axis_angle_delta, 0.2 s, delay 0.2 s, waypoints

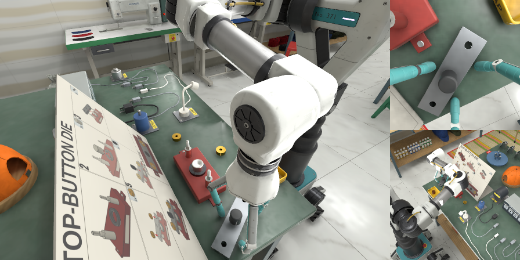R 538 191 12, 0 0 -100, -44 90 0, 68, tips 0 -41 199, 35 20 200, -35 20 199. Base. Camera 712 309 444, -38 -65 -65, -85 52 -2

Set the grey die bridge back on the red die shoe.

position: 0.0 0.0 0.0; gripper: 5.6; thumb: 0.0 0.8 0.0; index: -0.7 -0.4 0.0; middle: 0.7 -0.4 0.0
base: 0.0 0.0 0.0
